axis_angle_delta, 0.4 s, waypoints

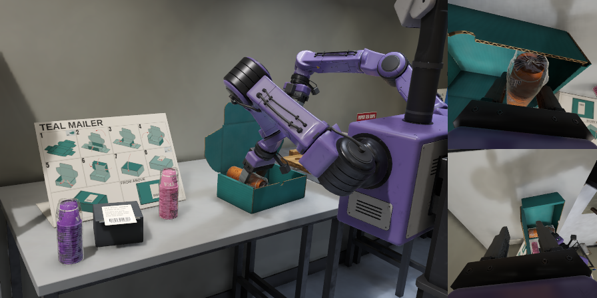R 630 -195 1051, 0 37 -93, -100 -1 0, 56. L 537 67 870, 44 0 -90, -1 100 0, 58. Base. Camera -429 1008 1347, 73 -63 -26, -64 -77 5

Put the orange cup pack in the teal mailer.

right position: -0.1 0.0 0.0; rotation: 0.17 -0.98 0.13 0.1
left position: 0.0 0.0 -3.7; rotation: -0.53 -0.81 -0.26 0.3; gripper: 5.6
base: 0.0 0.0 0.0
